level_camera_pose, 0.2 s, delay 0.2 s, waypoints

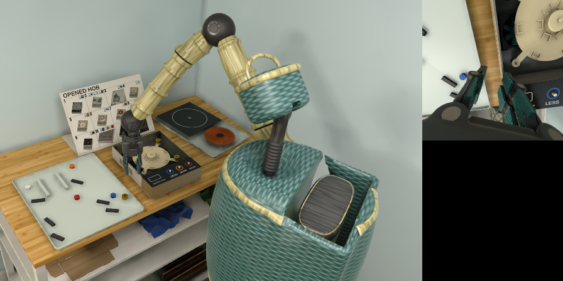R -218 1121 1379, 0 100 0, 97 0 23, 34. Base. Camera 1233, 6 57 82, 100 -10 0
R446780595500600500597500523034 B500500500

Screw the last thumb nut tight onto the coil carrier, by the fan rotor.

R440788576501600500573500568034
